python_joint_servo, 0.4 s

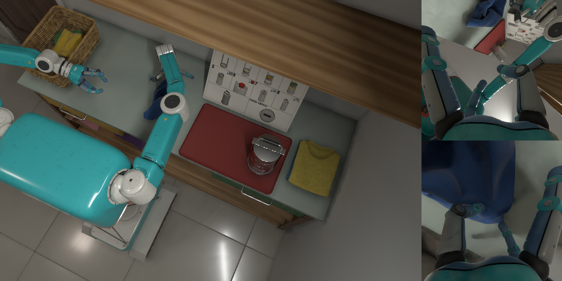R joints 89 18 -85 43 95 -79 16, 599 -93 25, 1 -1 -100, 90 43 1, 39, tips 0 -26 123, 96 0 108, 0 26 123, -96 0 108. L joints 76 78 -71 134 -60 20 60, 367 81 219, 12 -90 -43, 99 14 -1, 30, tips 0 21 123, 96 0 108, 0 -22 123, -96 0 109. Torso joints 380. Base. Camera -44 -583 1330, 31 14 -94, 40 -92 0
right.servo_j([1.551, 0.322, -1.476, 0.751, 1.665, -1.378, 0.276])
right.gripper.move(0.039)
right.move_thumb(0.000, -0.026, 0.123)
right.move_index(0.096, 0.000, 0.108)
right.move_middle(0.000, 0.026, 0.123)
right.move_ring(-0.096, 0.000, 0.108)
left.servo_j([1.332, 1.364, -1.240, 2.337, -1.053, 0.347, 1.054])
left.gripper.move(0.030)
left.move_thumb(0.000, 0.021, 0.123)
left.move_index(0.096, 0.000, 0.108)
left.move_middle(0.000, -0.022, 0.123)
left.move_ring(-0.096, 0.000, 0.109)
torso.move(0.380)
base.move(0.000, 0.000, 0.000)

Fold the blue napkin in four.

right.servo_j([1.535, 0.310, -1.477, 0.736, 1.657, -1.365, 0.270])
right.move_thumb(0.000, -0.026, 0.124)
left.move_ring(-0.097, 0.000, 0.108)
